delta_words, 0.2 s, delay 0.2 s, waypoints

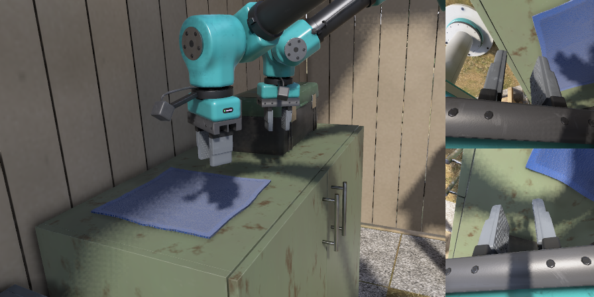R 122 229 980, -6 100 1, -99 -6 -16, 32. L -27 200 662, -4 100 4, -51 -6 86, 32. Camera 381, -2 28 96, 100 7 0

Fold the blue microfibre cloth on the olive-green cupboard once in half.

R left 11 down 30 near 4 cw 15 tipleft 1 L left 12 down 42 away 20 tipaway 1 ccw 12
